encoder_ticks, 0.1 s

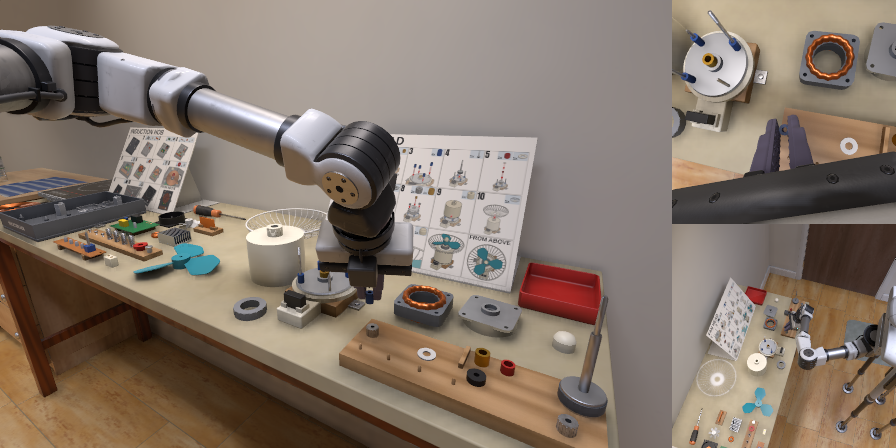R joints -38 98 104 122 119 84 -112, 720 -108 889, 46 18 -87, 38 -93 1, 11. Torso joints 658. Base. Camera 314 -320 1140, 79 52 -32, 54 -84 -3
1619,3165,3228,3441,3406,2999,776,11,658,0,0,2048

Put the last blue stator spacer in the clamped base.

1515,3185,3218,3458,3413,2904,944,0,658,0,0,2048
